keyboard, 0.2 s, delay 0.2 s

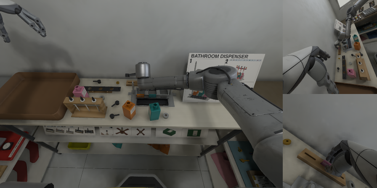R -3 609 623, 1 99 10, 3 -10 99, 15, tips 16 35 134, 25 67 135, 7 66 135, -11 43 71. L -453 233 478, 1 100 0, -88 0 -48, 104, tips 9 10 133, 25 -112 135, 6 -113 135, -11 -113 131. Base. Head 1 51. Camera 653, 0 78 63, 100 0 0

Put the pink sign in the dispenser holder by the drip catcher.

R> x8 thumb 1 3 0 index 0 -3 0 middle 0 -4 0
